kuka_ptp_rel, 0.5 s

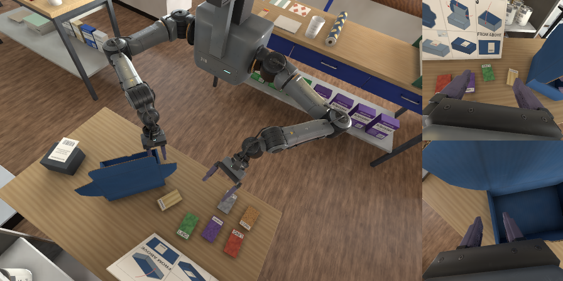R joints 85 20 -86 87 -67 -11 -78, 570 20 124, 27 34 -90, 79 -62 0, 46. L joints 59 77 -62 122 -38 -27 -79, 574 306 200, 79 -22 -57, -26 -96 0, 94. Torso joints 355. Base. Camera 853 360 944, -51 -20 -84, -53 84 12

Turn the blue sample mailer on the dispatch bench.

R: PTP_REL {A1 -1.40, A2 -0.03, A3 -0.82, A4 -0.43, A5 1.55, A6 -0.95, A7 -0.97}
